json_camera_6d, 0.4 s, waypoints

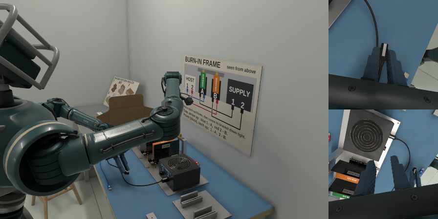R 34 78 991, 0 95 30, -48 26 -84, 26. L -180 273 1060, 46 86 -21, -70 20 -69, 14. Base. Camera 669, 0 -95 -31
{"right": {"position": [0.034, 0.078, 0.991], "rotation": [0.877, 0.143, -0.460, -0.481, 0.261, -0.837], "gripper": 0.026}, "left": {"position": [-0.180, 0.273, 1.060], "rotation": [0.549, -0.463, -0.696, -0.700, 0.201, -0.685], "gripper": 0.014}, "base": [0.000, 0.000, 0.000]}

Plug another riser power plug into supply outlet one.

{"right": {"position": [0.034, 0.078, 0.990], "rotation": [0.877, 0.143, -0.460, -0.481, 0.261, -0.837], "gripper": 0.026}, "left": {"position": [-0.099, 0.308, 0.958], "rotation": [0.695, -0.546, -0.468, -0.385, 0.267, -0.883], "gripper": 0.000}, "base": [0.000, 0.000, 0.000]}
